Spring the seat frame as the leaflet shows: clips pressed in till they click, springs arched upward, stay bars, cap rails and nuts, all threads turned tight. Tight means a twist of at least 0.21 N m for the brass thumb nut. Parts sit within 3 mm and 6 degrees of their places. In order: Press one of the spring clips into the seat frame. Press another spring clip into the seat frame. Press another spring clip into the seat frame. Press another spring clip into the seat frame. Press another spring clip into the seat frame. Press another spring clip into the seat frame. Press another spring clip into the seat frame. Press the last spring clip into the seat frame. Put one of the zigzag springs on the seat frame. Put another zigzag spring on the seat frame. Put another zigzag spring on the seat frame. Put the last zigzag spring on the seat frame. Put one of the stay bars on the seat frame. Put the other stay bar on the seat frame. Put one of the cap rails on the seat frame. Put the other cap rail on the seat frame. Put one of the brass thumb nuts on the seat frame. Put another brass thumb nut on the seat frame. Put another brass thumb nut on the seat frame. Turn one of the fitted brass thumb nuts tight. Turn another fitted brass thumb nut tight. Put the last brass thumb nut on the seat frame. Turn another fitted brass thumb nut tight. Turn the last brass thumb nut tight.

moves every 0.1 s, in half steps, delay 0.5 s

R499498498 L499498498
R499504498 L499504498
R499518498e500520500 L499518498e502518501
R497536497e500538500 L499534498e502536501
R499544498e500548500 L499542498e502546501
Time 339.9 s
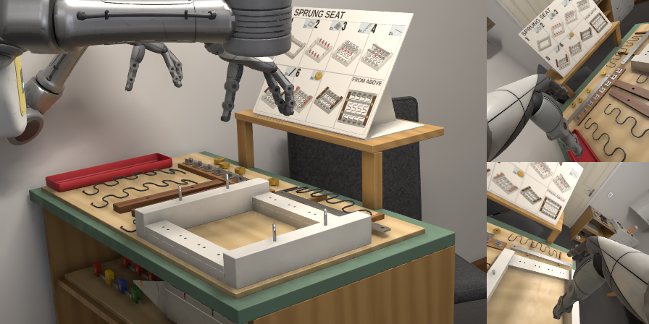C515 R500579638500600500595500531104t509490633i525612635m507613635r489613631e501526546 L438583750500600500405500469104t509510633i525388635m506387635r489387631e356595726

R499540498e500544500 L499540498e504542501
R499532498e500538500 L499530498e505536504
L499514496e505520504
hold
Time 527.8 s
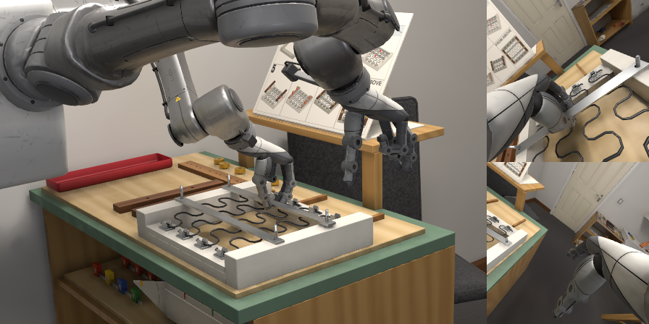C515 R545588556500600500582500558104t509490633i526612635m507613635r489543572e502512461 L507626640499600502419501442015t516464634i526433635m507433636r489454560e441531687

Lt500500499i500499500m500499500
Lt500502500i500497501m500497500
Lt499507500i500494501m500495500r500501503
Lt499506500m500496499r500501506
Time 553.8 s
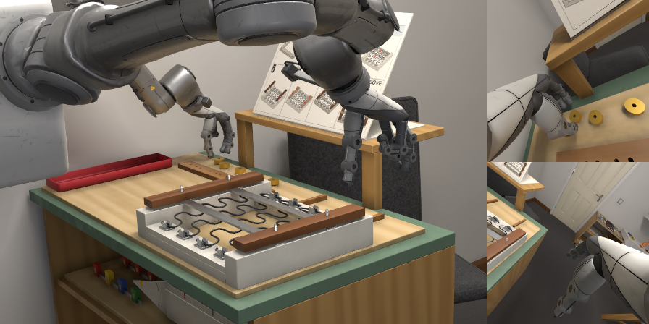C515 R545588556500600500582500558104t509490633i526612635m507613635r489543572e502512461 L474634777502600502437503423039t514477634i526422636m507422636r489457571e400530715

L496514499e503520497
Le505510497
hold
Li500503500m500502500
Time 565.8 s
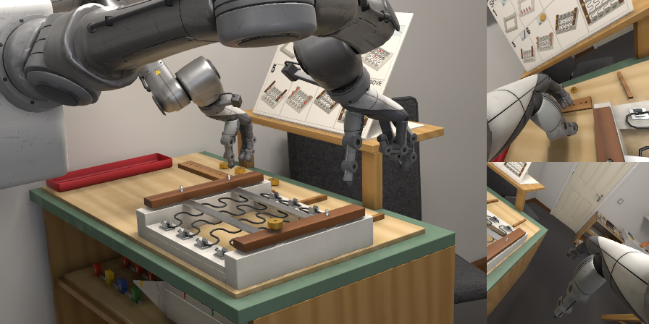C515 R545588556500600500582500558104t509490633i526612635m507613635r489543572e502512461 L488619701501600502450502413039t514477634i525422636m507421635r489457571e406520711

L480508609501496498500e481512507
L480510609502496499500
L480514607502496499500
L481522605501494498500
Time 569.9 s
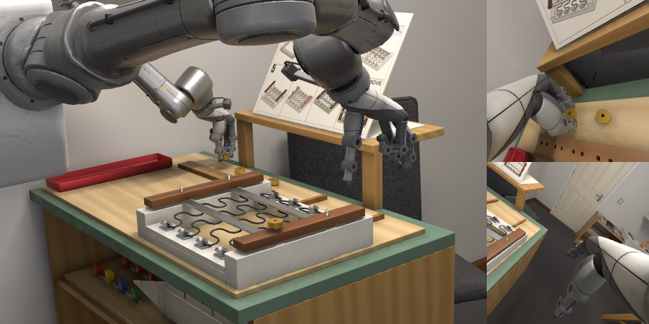C515 R545588556500600500582500558104t509490633i526612635m507613635r489543572e502512461 L479630761502600503459504409019t515469634i526434636m507434635r489457566e395530716

L535486391t501484496i499510497m500505498e547490482
L532488393498502499500t501484496r499499499e549496481
L532488393498502499500t501484496r499498499e550498479
L535488391t501484496e555496474
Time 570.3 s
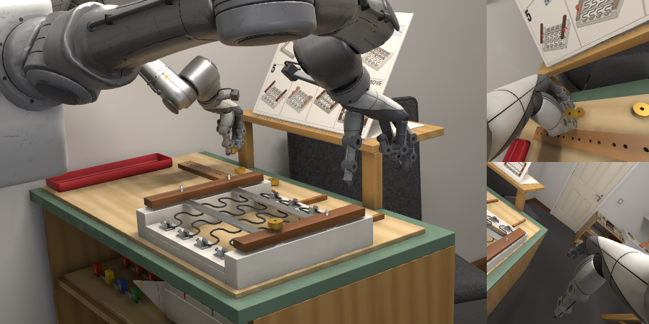C515 R545588556500600500582500558104t509490633i526612635m507613635r489543572e502512461 L486623740502600504458505409019t515469634i525434636m507434635r489456562e399525714

L534488393499502502500t501484496e561496469
L534486395t501484496e559500469
L532486393500502500500t501484496e562502463
L530490392498502499500t501484496e563504460
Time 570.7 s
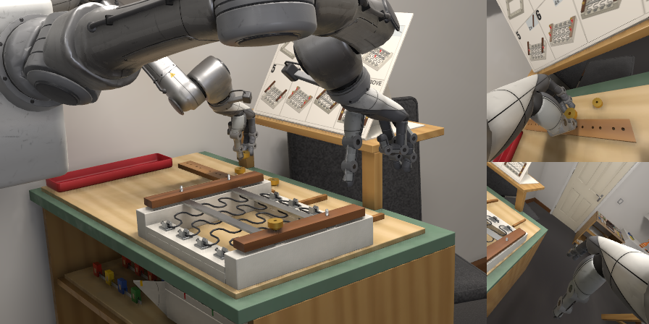C515 R545588556500600500582500558104t509490633i526612635m507613635r489543572e502512461 L494621717502600504457504410019t515469634i526434636m507434635r489454560e408523711

L532488395498504499500t501484496e565500454
L534486395t501484496
L532488395t501484496
L534486393500502500500t501484496e564504441
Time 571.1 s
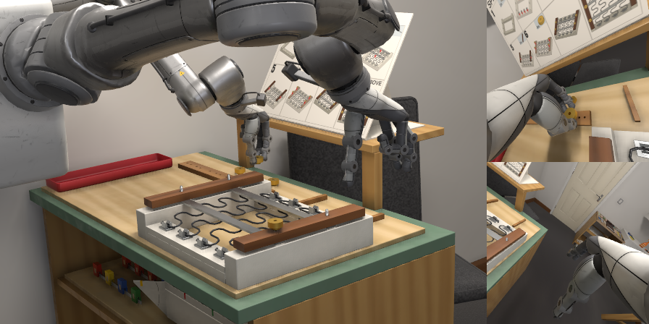C515 R545588556500600500582500558104t509490633i526612635m507613635r489543572e502512461 L502618695502600504456504410019t515469634i526434636m507434635r488453560e420522704

L532486395t501484496e564500435
L532486393500502500500t501484496e560506434
L532488393t501484496e557506431
L534486395500502500500t501484496e557506423
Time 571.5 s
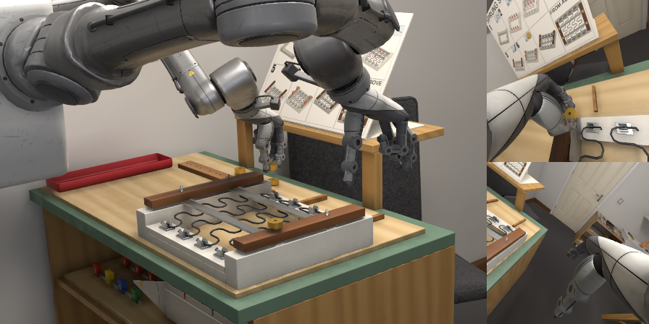C515 R545588556500600500582500558104t509490633i526612635m507613635r489543572e502512461 L509616672502600503455504411019t515469635i526434636m507434635r488453560e433523694

L532488395t501484496e551506423
L532488393498502499500t501484496e547510420
L532488395t501484496e544516417
L532490395t501484496e542518410
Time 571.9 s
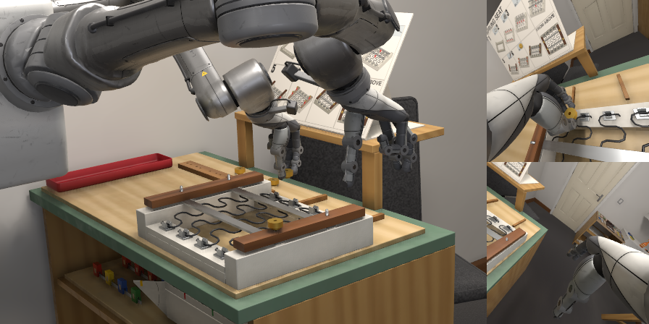C515 R545588556500600500582500558104t509490633i526612635m507613635r489543572e502512461 L517614650502600503453504412019t515469635i526434636m507434635r488453560e446523680

L531494398501502498500t501484496e536516410
L526500414501504498500t501484496e529520419
L518508436t501484496e520522437
L507514469t501484496
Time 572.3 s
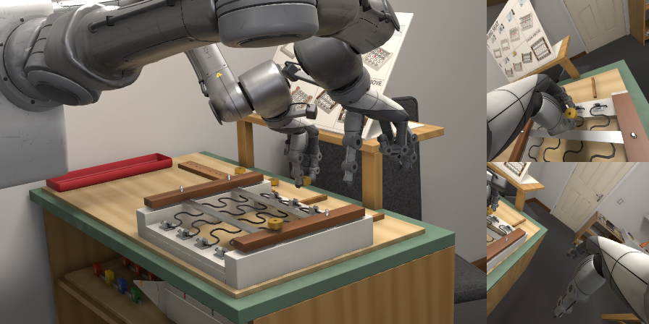C515 R545588556500600500582500558104t509490633i526612635m507613635r489543572e502512461 L524612627501600503453503412019t515469635i526434636m507434635r488453560e456525664

L500518492t501484496
L498512501t501484495
Lt501484495
Lt501484495
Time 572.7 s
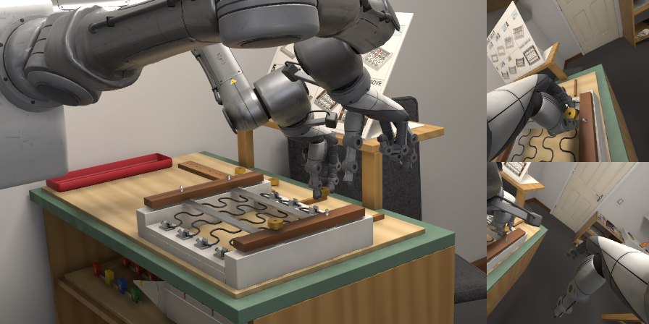C515 R545588556500600500582500558104t509490633i526612635m507613635r489543572e502512461 L530612609501600503451504413019t515469635i526434636m507434635r488453560e462528647

Lt500484496
Lt500484496
L499498504496500501500t500484496
L500500506494500500500t500484496
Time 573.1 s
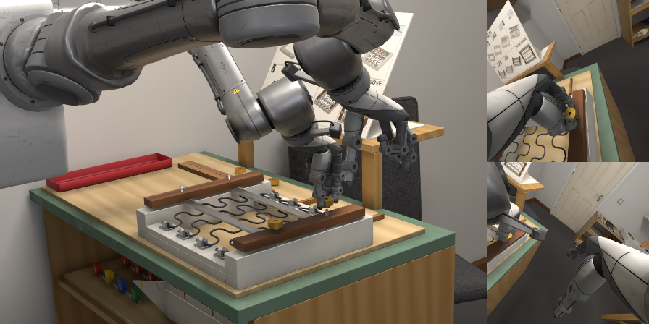C515 R545588556500600500582500558104t509490633i526612635m507613635r489543572e502512461 L531615608502600503451504413019t515469634i526434636m507434635r488453560e463530646

L498502506494500500500t500484496
L497504503t500484495
L496506501t500484495
L496508499t500484495
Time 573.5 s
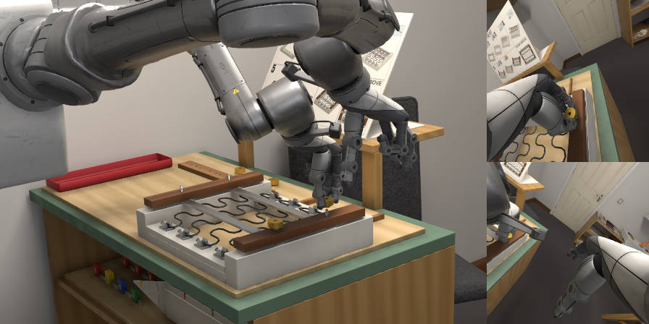C515 R545588556500600500582500558104t509490633i526612635m507613635r489543572e502512461 L531615607502600502451503413019t515469634i526434636m507434635r488453560e463530646

L496506499t500484496
Lt500484496
Lt500484496i497511496m500505498
Lt500484496
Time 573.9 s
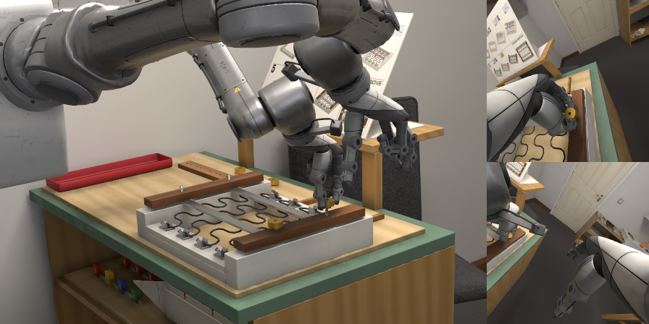C515 R545588556500600500582500558104t509490633i526612635m507613635r489543572e502512461 L531616608501600499451500413019t515469634i526434636m507434635r488453560e462531648

Lt500484495
L498502501t500484496i498510497
L498508501t500488497i499508498m500503499
Lt500496499i500503499m500501499
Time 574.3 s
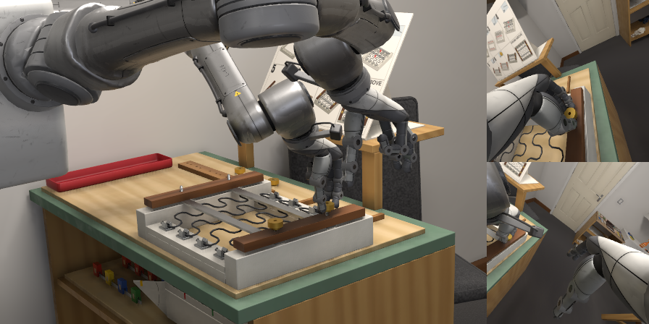C515 R545588556500600500582500558104t509490633i526612635m507613635r489543572e502512461 L531618608501600499451500413019t515469634i526434636m507434635r488453560e462532648

Lt500501500i500500499m500499500
Li500499500
Lm500499500
L496498499t500501500i500499500m500499500
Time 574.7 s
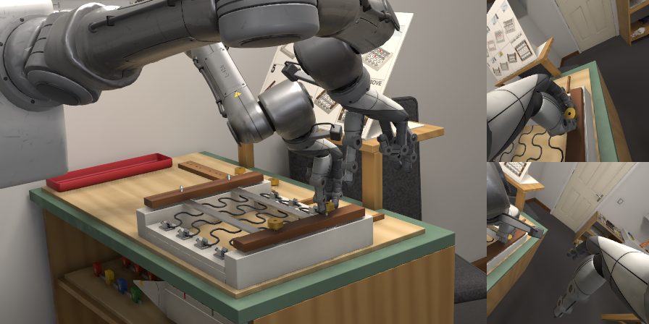C515 R545588556500600500582500558104t509490633i526612635m507613635r489543572e502512461 L531618608501600500451500413020t515470634i525434636m507434635r488453560e462533648

Lt500503500i499497500m500497500
Lt499506499i499491499m500491500r500502503
Lt499503499r500501505
Lt500500499i500495500m500495500r500501506
L498496501t500498500i501499500r501501506
L498482501i501501500r501501505
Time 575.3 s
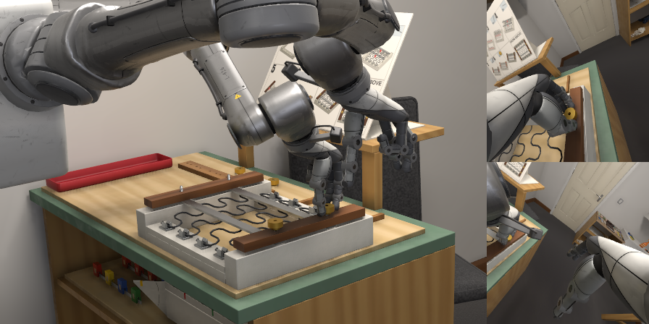C515 R545588556500600500582500558104t509490633i526612635m507613635r489543572e502512461 L531619608501600500451500413024t515472635i526432636m507432635r488453560e462533648

L498466501r500502504
L496456501r500501503
L496458501t500499500e501472496
L496472501
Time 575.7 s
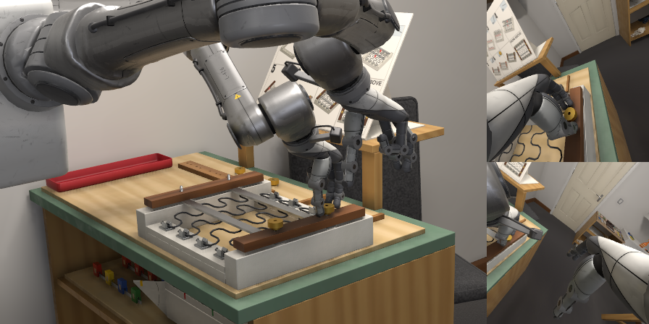C515 R545588556500600500582500558104t509490633i526612635m507613635r489543572e502512461 L531619608501600499451500413035t514475634i525424635m507424635r489454565e462533648

L498488499
hold
hold
B499500500
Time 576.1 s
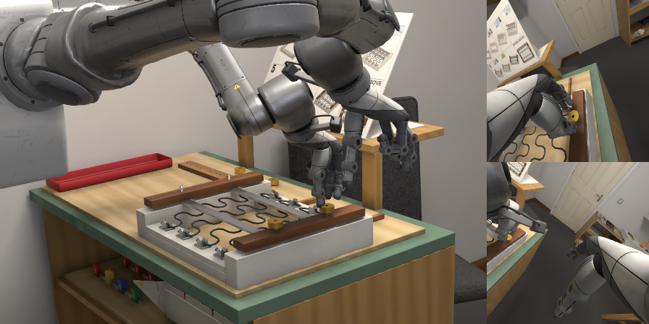C515 R545588556500600500582500558104t509490633i526612635m507613635r489543572e502512461 L531612608501600500451500413033t515474634i526425635m507424635r489456571e462528649

B490498500
B476496501
B463494502
B460494502
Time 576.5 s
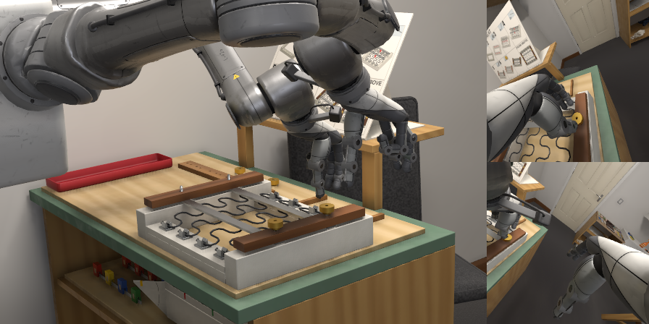C515 R545588556500600500582500558104t509490633i526612635m507613635r489543572e502512461 L531610608501600500451500413033t515473634i526425635m507424635r489456571e462527649

B466495501
B482497500
hold
hold
